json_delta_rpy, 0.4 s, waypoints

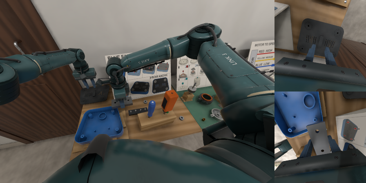R 421 -50 108, -1 -1 -100, 99 -11 -1, 50. L 628 113 93, 1 0 -100, 13 99 1, 32. Base. Head -19 46. Camera 106 -27 501, 66 -23 -72, -33 -94 0

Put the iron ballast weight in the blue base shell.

{"right": {"position": {"x": -80.8, "y": 132.0, "z": -13.3}, "rotation": {"roll": 0.3, "pitch": -0.2, "yaw": -1.0}, "grip": 0.34}, "left": {"position": {"x": 0.0, "y": 0.2, "z": 0.8}}, "base": {"forward": -0.2, "left": -0.1, "turn_left": 0.0}, "head": {"pan": 0.1, "tilt": 0.0}}
